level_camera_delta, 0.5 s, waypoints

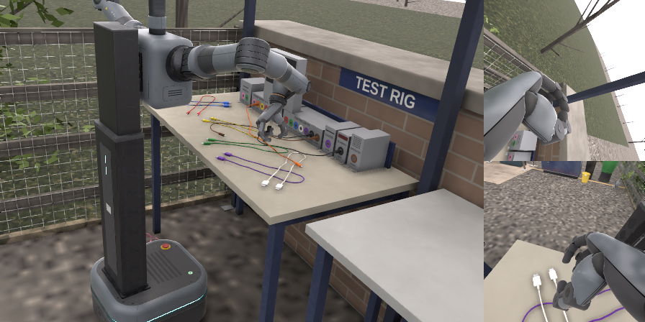R 155 577 1472, 31 88 -35, -89 14 -44, 18, tips 17 22 108, 26 70 109, 6 44 75, -13 40 67. L -220 -3 2192, 88 2 47, 44 -37 -81, 0, tips 17 -38 107, 24 -49 109, 6 -44 69, -13 -41 61. Base. Camera 1568, 3 41 91, 100 -7 0

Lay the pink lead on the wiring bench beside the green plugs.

R500500499500500500501t500500501i500500500m500500500r500500500 L500500500500500500501t501498499i500501499m500500500r500500499 B500500336
